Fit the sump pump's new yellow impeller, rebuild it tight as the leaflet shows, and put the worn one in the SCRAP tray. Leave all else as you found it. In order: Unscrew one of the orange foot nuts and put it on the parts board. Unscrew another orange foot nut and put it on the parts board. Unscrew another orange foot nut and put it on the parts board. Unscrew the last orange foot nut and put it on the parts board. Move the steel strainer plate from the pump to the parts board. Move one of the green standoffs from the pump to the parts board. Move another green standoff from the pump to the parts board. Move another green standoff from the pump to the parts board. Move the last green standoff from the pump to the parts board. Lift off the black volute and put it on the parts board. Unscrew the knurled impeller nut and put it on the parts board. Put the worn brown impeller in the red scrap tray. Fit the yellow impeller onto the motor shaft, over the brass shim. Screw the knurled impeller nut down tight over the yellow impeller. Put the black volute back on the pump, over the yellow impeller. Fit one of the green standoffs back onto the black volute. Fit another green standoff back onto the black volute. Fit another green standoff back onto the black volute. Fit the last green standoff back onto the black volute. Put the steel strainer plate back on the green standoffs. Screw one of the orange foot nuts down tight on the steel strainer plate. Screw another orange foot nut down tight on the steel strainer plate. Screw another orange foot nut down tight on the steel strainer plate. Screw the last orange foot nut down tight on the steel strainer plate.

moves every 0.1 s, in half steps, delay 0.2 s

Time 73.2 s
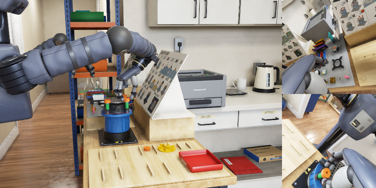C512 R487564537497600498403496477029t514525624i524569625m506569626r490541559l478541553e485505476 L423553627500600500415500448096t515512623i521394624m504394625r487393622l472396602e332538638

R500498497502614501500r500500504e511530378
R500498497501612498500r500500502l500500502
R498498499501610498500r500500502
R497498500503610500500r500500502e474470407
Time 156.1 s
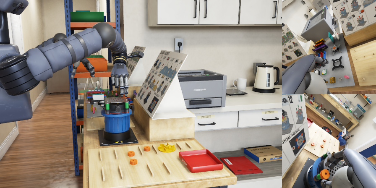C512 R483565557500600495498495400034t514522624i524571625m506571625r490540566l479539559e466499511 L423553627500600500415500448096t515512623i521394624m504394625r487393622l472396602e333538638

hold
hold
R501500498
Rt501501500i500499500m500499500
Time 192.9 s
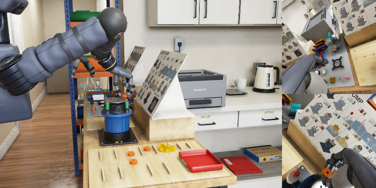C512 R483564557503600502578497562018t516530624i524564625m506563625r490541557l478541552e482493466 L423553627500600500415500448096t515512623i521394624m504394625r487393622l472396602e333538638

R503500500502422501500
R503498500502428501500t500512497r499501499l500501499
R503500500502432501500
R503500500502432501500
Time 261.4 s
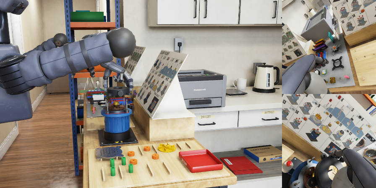C512 R478555539500600500598500519087t511503624i522604625m503606625r486603622l479539559e487507457 L423553627500600500415500448096t515512623i521394624m504394625r487393622l472396602e332538638

R559498384e468526352
R557502386e457540362
R557508386500500500500e444546368
R559520384e432548377
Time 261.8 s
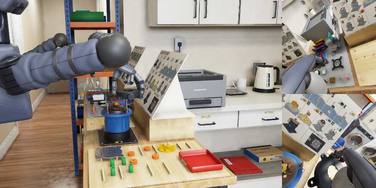C512 R491554513500600501598500518087t511503624i522604625m503606625r486603622l479539559e480514425 L423553627500600500415500448096t515512623i521394624m504394625r487393622l472396602e332538638

R557530386e426550393
R555544392500502500500e423548408
R550560401502502501500
R544580414
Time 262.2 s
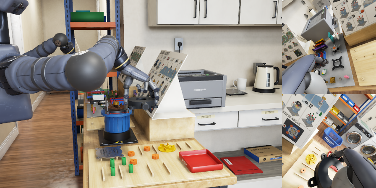C512 R503560488499600502598500518087t511503624i522604625m503606625r486603622l479539559e464524401 L423553627500600500415500448096t515512623i521394624m504394625r487393622l472396602e332538638

R538596427
R527608447
R516612466501502498500
R509594484
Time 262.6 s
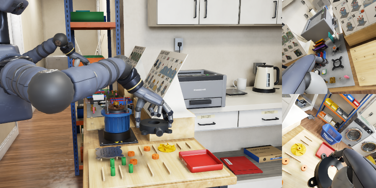C512 R512579470498600503598501517087t511503624i522604625m503606625r486603622l479539559e451530391 L423553627500600500415500448096t515512623i521394624m504394625r487393622l472396602e333538638

R504568495
R502546501500500500500
R499532502
R500528500
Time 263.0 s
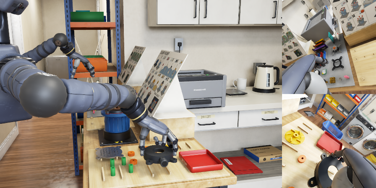C512 R514597466498600503599501517087t511503624i522604625m503606625r486603622l479539559e451531392 L423553627500600500415500448096t515512623i521394624m504394625r487393622l472396602e333538638

R500526500
R500516500
hold
R499500502
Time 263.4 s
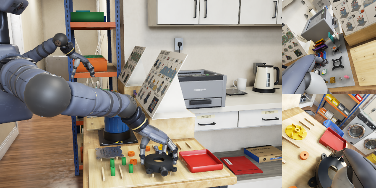C512 R514604466498600503599501517087t511503624i522604625m503606625r486603622l479539559e453531392 L423553627500600500415500448096t515512623i521394624m504394625r487393622l472396602e333538638

hold
Rt504506501i501508497m500506499r499507499
Rt511490500i501509496m500509498r499509498
Rt511494501i501508496m500510498r499511496
Rt508492500i500506497m500505499r500506498
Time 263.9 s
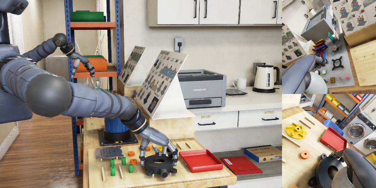C512 R514604466498600503599501517093t516503625i523611622m503612624r485609621l479539559e453531392 L423553627500600500415500448096t515512623i521394624m504394625r487393622l472396602e333538638

R500500500502500501500t497488497i499500500m501499501r501500500
Rt494489497i499496502m501495501r502497502
Rt494493497m501496501r502497501
Rt497498499
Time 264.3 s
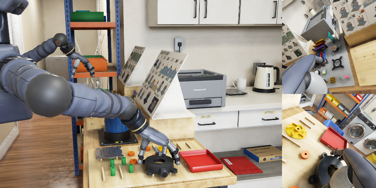C512 R514604466498600504599501517096t518488623i522613621m504614624r486613620l479539559e453531392 L423553627500600500415500448096t515512623i521394624m504394625r487393622l472396602e333538638

hold
hold
R500480500i500501500
R500462500
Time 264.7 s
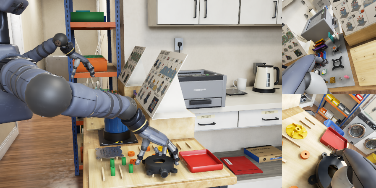C512 R514604466498600504599501517096t515486622i522611622m504612624r487611620l479539559e453531392 L423553627500600500415500448096t515512623i521394624m504394625r487393622l472396602e333538638

R497466500
R498478499
R503482500
R502482501
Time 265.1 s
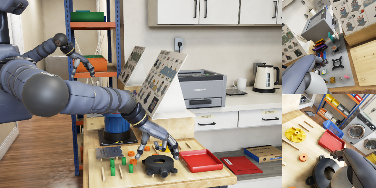C512 R513598466498600504599501517096t515486622i522612622m504612624r487612620l479539559e451531391 L423553627500600500415500448096t515512623i521394624m504394625r487393622l472396602e333538638

hold
R498496499
hold
R500500500
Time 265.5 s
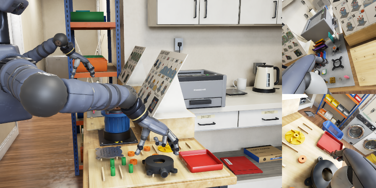C512 R513595466498600504599501517096t515486622i522612622m504612624r487612620l479539559e451530391 L423553627500600500415500448096t515512623i521394624m504394625r487393622l472396602e333538638

Rt500502501i502494502m502494501r500475502
Rr502436481
Rr503435447
Ri500499501r502463447
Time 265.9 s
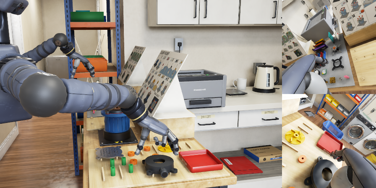C512 R513595466498600504599501517096t515487623i523608623m505609625r487593622l479539559e451530391 L423553627500600500415500448096t515512623i521394624m504394625r487393622l472396602e333538638

Ri500499501
Ri500500501r500501495
Rr500500498
hold
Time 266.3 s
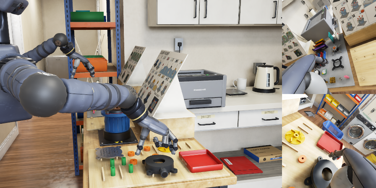C512 R513595466498600504599501517096t515488623i524605624m506606625r490540568l479539559e451530391 L423553627500600500415500448096t515512623i521394624m504394625r487393622l472396602e333538638

hold
R499482502498508499500t500504501i500496501m500496500
R499460504498518499500t500512502i500488501m500488500
R496428515500528500500t500511501i500490500m500488500
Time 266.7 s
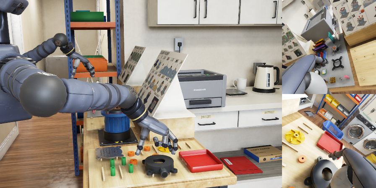C512 R513593466498600503599501514096t515489623i524602625m506605625r490540566l479539559e451530391 L423553627500600500415500448096t515512623i521394624m504394625r487393622l472396602e333538638

R487400528498538499500t500512500i500493499m500488500
R474392549498546499500t500510500i500493499m500488500e567476551 Le502500501
R463398571498552499500t500511500i500490500m500488500e592456583
R454416592496554499500t500512500i500489500m500488500
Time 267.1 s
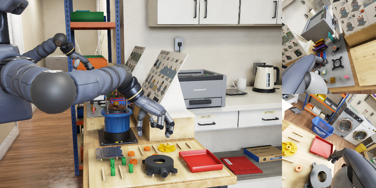C512 R510574473500600504599500487070t515504625i524590626m506589625r490540566l479539559e459528397 L423553627500600500415500448096t515512623i521394624m504394625r487393622l472396602e333538638

R445438608497556500500t500510500i500489500m500488500e605428649
R442454618497558500500t500509500i500489500m500495500e585408675
R440468620494558500500t500507500i500494500m500495500e554392687
R438480620494558500500t500503500i500496500e520390690
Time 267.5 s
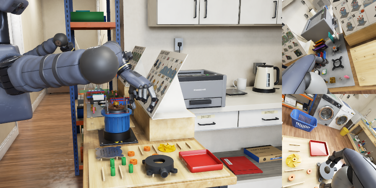C512 R500560495502600502585499447042t515517625i524575626m506574625r490540566l479539559e481512427 L423553627500600500415500448096t515512623i521394624m504394625r487393622l472396602e333538638

R436490622497558500500t500499500m500499500e488398687
R438496623497556500500t500507499i500495499m500496499r500501499e461410679
R440500620497552500500t500502500i500500499m500499500e439428671
R443506614500546500500i500501500e432452652
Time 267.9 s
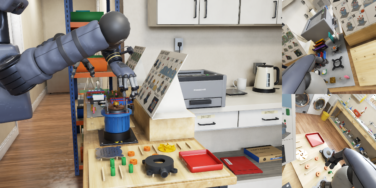C512 R487557522503600497555496416035t515521625i524570625m506572625r490540566l479539559e480490468 L423553627500600500415500448096t515512623i521394624m504394625r487393622l472396602e333538638

R446512604502538501500e446490625
R462516573502526501500r500500501
R481522541500516503500
R494532516e495516527
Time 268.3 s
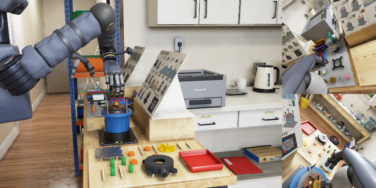C512 R476559544502600496528495404033t515523625i524571625m506571625r490541566l479539559e469486496 L423553627500600500415500448096t515512623i521394624m504394625r487393622l472396602e333538638

R499540502e496508515
R498542499e495506512
R500538500e495506512
R500522500
